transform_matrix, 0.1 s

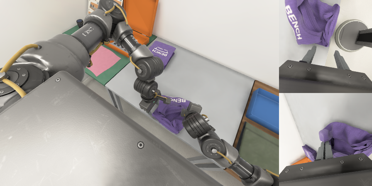R 469 -15 114, 65 17 -74, -72 -19 -67, 2. L 367 140 112, 13 -20 -97, -99 1 -14, 60. Base. Camera 105 40 716, 42 31 -86, 59 -81 0
right matrix: 0.254 -0.718 0.648 0.469 -0.967 -0.188 0.170 -0.015 -0.001 -0.670 -0.743 0.114; gripper: 0.002
left matrix: -0.041 -0.990 0.132 0.367 -0.979 0.013 -0.203 0.140 0.199 -0.138 -0.970 0.112; gripper: 0.060
base: 0.000 0.000 0.000

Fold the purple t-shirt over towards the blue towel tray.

right matrix: 0.250 -0.719 0.648 0.469 -0.968 -0.185 0.169 -0.015 -0.002 -0.670 -0.743 0.114; gripper: 0.000
